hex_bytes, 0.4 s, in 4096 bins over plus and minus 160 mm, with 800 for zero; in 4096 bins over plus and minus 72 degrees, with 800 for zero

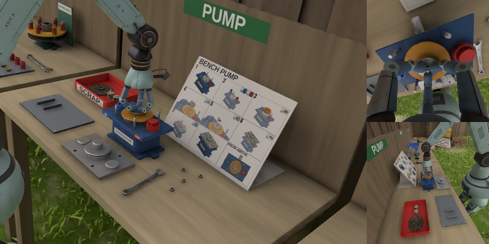R -75 630 1213, 1 100 0, -11 0 -99, 9, tips 0 -13 132, 11 6 133, -10 6 132. Base. Camera 758, 6 48 88, 99 -12 0

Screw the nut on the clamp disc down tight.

7FC7F87F87F6803C03FFF8008008007EF7FC7F7800800800800800800
